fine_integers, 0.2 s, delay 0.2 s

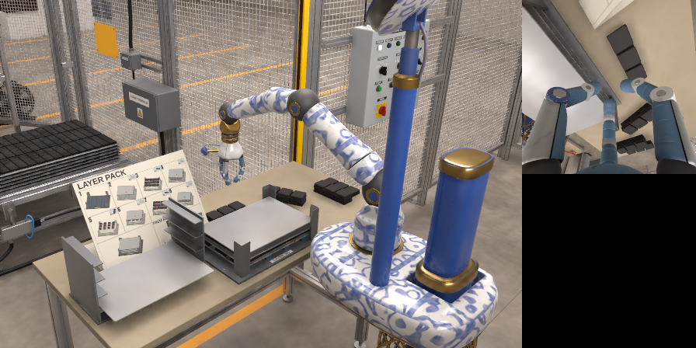R 649 69 956, 1 0 -100, 50 -87 0, 28, tips 0 -21 146, 23 13 146, -16 10 147. Base. Camera -659 1138 1773, 66 -62 -43, -68 -74 1
64908,6854,95607,30365,8056,84,2841,0,-2126,14642,2295,1344,14629,-1610,963,14677,0,0,0

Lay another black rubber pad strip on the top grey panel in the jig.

64913,6880,95598,30359,8055,83,2865,0,-2123,14637,2275,1312,14554,-1697,929,14707,3106,-2502,-11
